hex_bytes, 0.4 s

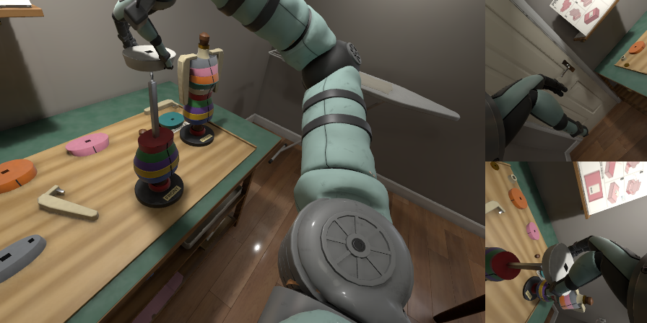R -140 150 421, 19 91 36, -89 1 46, 69, tips 13 -2 105, 18 81 106, 4 79 106. L -462 65 -225, -13 99 11, 77 17 -61, 74, tips 13 4 104, 18 -83 105, 4 -83 106. Base. Head -57 34. Camera 527, 13 65 75, 98 -19 0

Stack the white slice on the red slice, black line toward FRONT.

8627E78B87A77B780852E800800800800800800800800800800800800800800800149800800800800800800800800800800800800800800
